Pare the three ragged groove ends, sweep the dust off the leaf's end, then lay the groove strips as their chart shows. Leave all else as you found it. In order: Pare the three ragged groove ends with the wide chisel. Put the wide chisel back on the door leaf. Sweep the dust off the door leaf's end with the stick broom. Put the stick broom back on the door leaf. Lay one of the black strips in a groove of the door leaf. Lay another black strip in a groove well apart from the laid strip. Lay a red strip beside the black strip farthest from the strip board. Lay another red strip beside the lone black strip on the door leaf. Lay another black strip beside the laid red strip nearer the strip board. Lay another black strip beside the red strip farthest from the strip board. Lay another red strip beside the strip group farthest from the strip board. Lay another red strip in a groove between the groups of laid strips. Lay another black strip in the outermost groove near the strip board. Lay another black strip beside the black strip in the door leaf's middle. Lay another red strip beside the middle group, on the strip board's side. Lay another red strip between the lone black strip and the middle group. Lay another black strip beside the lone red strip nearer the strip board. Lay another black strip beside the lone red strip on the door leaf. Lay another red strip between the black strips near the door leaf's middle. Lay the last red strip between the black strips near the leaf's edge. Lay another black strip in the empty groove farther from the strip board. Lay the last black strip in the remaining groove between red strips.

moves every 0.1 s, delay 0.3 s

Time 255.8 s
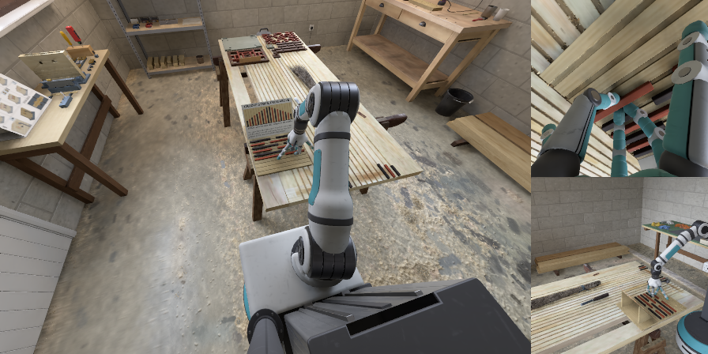C557 R542693422500600500475500597012t500486646i609465633m508511645r491511645l391465633e539566342 E485556

Ri494502504m497494497
R501498499i495502503
R501495499i494502503
R501490499
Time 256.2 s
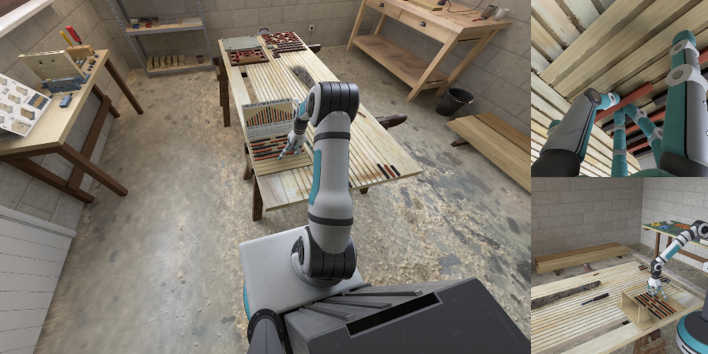C557 R542693422500600500475500597011t500486646i602467639m508511645r492511645l398467638e539566342 E485556

R503485498i495502503m498493497r502494497
R512482495500497500500i495502503r501494497
R524482492500493500500
R538486489501489500500
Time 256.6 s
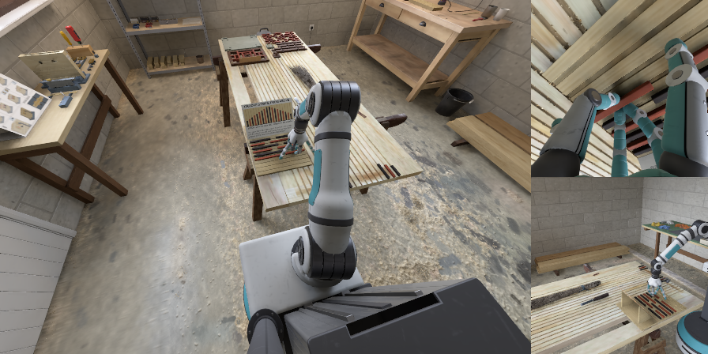C557 R543691421500600500475500597011t500487646i594470643m508511646r492512645l400468640e539565341 E485556

R547490486501486499500
R550494484500485499500
R549496485500484499500
R547499485501482499500
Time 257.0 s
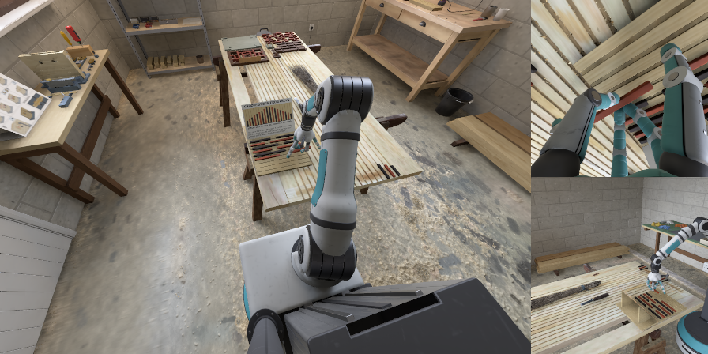C557 R553684418500600501466499594011t500486646i590471645m508511646r492511645l400468640e544560337 E485556

R544501486501481498500
R543502486501481498500
R542502486501481499500
R542502486501481499500
